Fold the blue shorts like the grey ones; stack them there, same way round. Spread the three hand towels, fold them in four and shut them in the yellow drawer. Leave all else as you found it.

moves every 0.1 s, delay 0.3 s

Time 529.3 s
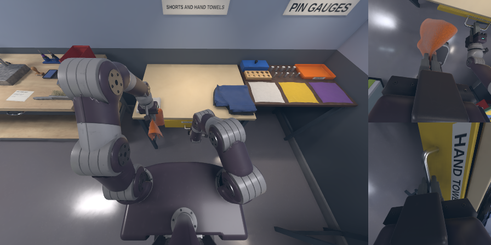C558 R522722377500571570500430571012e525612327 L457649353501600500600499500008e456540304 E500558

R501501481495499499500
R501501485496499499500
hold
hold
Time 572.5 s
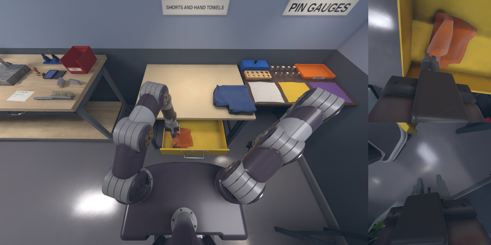C558 R606697315500600497556502583035e602569313 L482703356500600500600500500005e475580334 E500558

hold
L503490499
L507478499
L511466499
L514460499
L515456499
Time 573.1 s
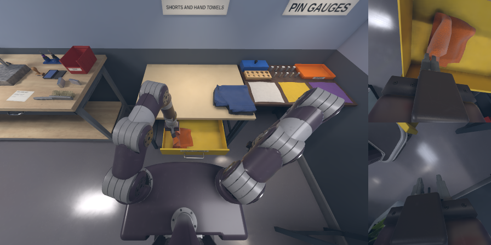C558 R607697315500600497556502583035e602569312 L483701356500600500600500500005e475579334 E500558

L514455499500500499500
L514455500
L514455501501500499500
L515454501501500499500
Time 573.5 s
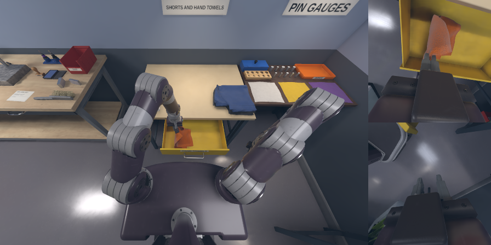C558 R606697315500600497556502583035e602569313 L489684356500600501600500500005e477566327 E500558

L514454501501500499500
L514455502501500499500
L514456503502500499500
L515455504503500498500
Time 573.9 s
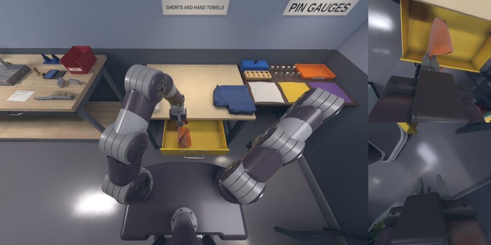C558 R606697315500600497556502583035e602569313 L495665357501600503600499501005e477553318 E500558

L515456505504500497500
L515456507507499495500
L516456510510499494500
L516456512511499493500
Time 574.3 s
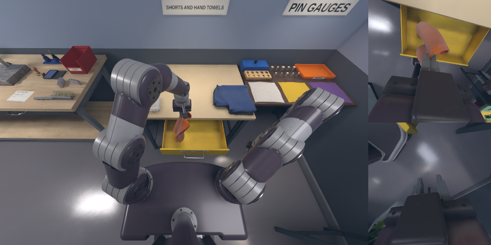C558 R606697315500600497556502583035e602569313 L501647359502600507600497501005e476545309 E500558

L517456514511499492500
L518456516512499492500
L518456516512498492500
L517457516513498491500
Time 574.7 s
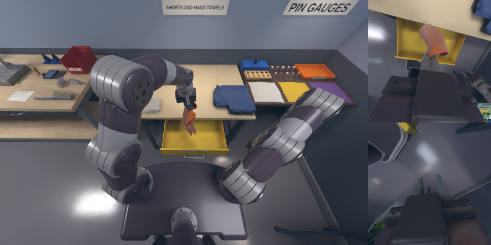C558 R606697315500600497556502583035e602569313 L508629363510597520599489501005e473538300 E500558

L517455517514497490500
L517455517514496490500
L517458517513496490500
L515464515512497492500
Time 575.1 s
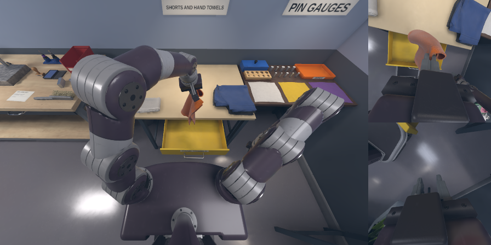C558 R606697315500600497556502583035e602569313 L516611371521590537597478501005e471534294 E500558

L511473511509498494500
L505485506505499496500
hold
L499498499
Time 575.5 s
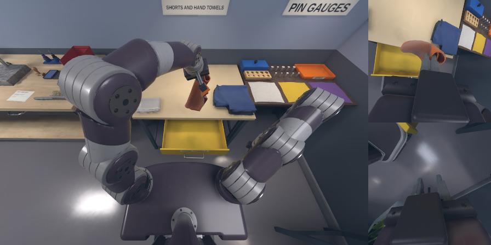C558 R606697315500600497556502583035e602569313 L523595378528580554594466501005e470532290 E500558

hold
hold
L499499499501500499500
hold
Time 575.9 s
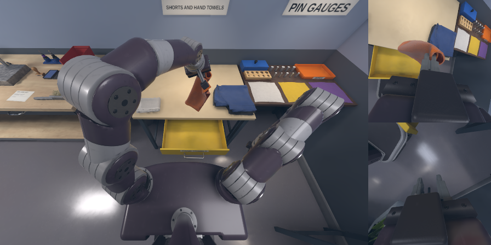C558 R606697315500600497556502583035e602569313 L524592379530578556593464500005e470532290 E500558

hold
hold
hold
hold
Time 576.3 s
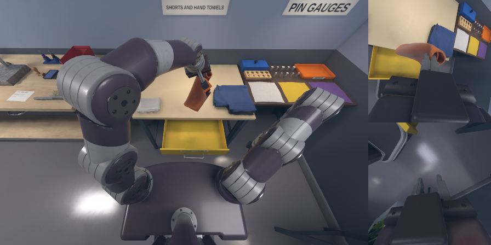C558 R606697315500600497556502583035e602569313 L524592379530577556593464500005e470532289 E500558

hold
hold
L491502500499500501500
L482506503498500503500
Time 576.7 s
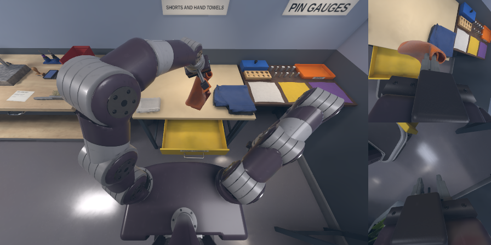C558 R606697315500600497556502583035e602569313 L524592379530577556593464500005e470532289 E500558

L473509505497501505500
L467511506496501507500
L464511506495501507500
L464511506496501507500
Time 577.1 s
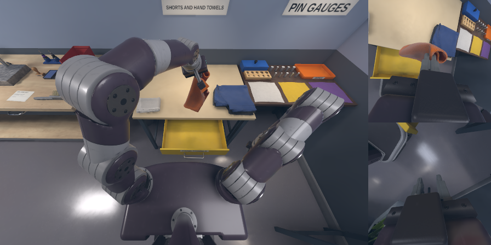C558 R606697315500600497556502583035e602569313 L519594380528579554594467501005e469532290 E500558

L463512506496501508500
L463512506495501508500
L464511506495501508500
L464511505495500507500
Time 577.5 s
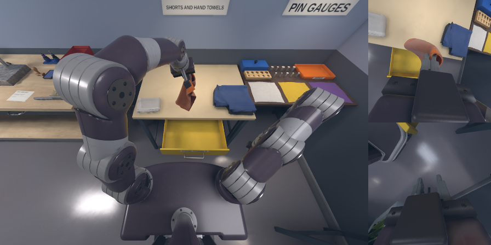C558 R606697315500600497556502583035e602569313 L505599383521585549597476500005e467533293 E500558

L463512504494500507500
L463512504493500507500
L463512504493500508500
L464511504494500508500
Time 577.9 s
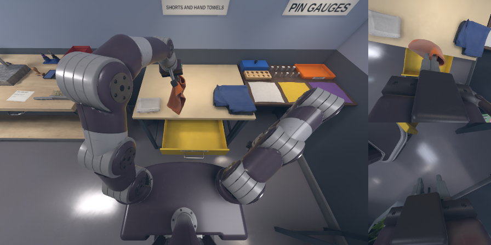C558 R606697315500600497556502583035e602569313 L490605386513590541599486501005e464534297 E500558

L470509502495501506500
L477506501496501505500
L487503500
hold
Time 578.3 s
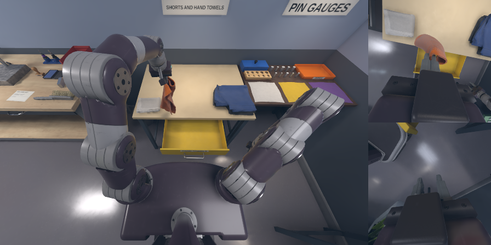C558 R607697315500600497556502583035e602569313 L476610388504595532600496501005e462537303 E500558

hold
L499499499500500501500
hold
hold
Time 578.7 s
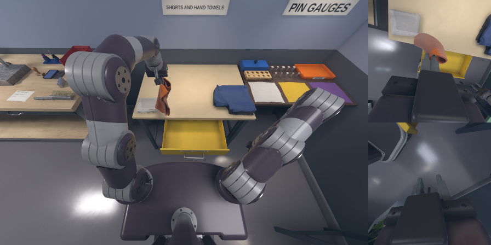C558 R607697315500600497556502583035e602569313 L472611388501595530600499500005e461538305 E500558

hold
hold
L499499498
hold
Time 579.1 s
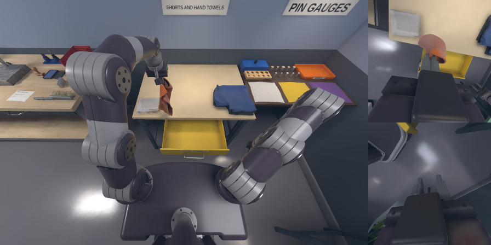C558 R607697315500600497556502583035e602569313 L471611388500595530600500500005e461538305 E500558

L498499498
hold
hold
hold
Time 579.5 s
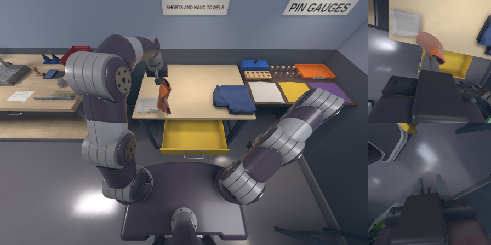C558 R607697315500600497556502583035e602569313 L472611388500595530600500500005e461538305 E500558

hold
B503499500
B514497501
B530493502
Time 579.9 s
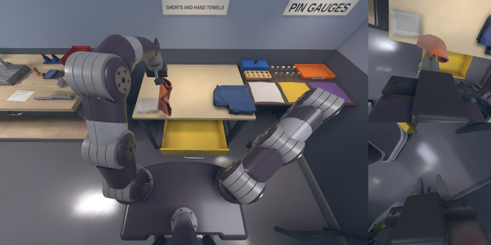C558 R607697315500600497556502583035e602569313 L471611388500595530600499500005e461538305 E500558

B543490503
B549488503
B546489503
B536492502
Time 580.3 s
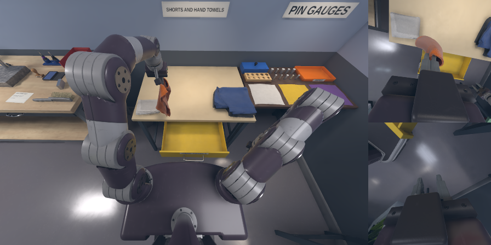C557 R607696317500600498556502583035e602569313 L472610389501595531600499500005e461538306 E500558

L498496493 B520496501
hold
hold
hold
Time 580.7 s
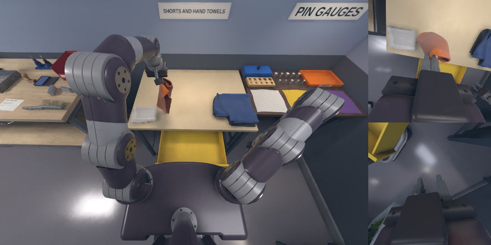C558 R606697313500600497556503583035e601569309 L471612387500596529600500500005e460538301 E500558

hold
hold
hold
hold
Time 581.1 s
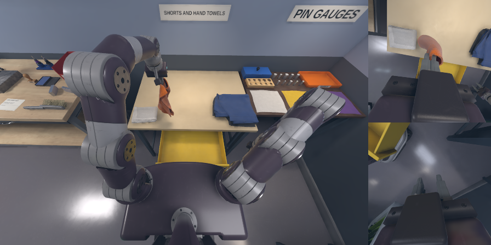C557 R607696315500600498556502583035e602569314 L471611388501595530600499500005e461537306 E500558

hold
hold
hold
hold
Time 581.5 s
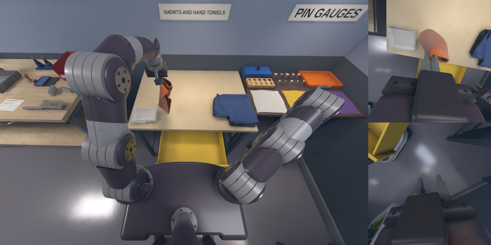C558 R607697315500600497556502583035e602569312 L471611388500595530600499500005e461538305 E500558

hold
hold
hold
hold
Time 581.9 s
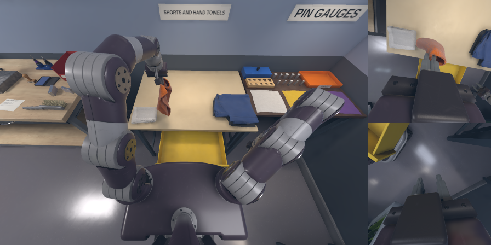C558 R607697315500600497556502583035e602569313 L471611388500596530600500500005e461538305 E500558

hold
hold
hold
hold
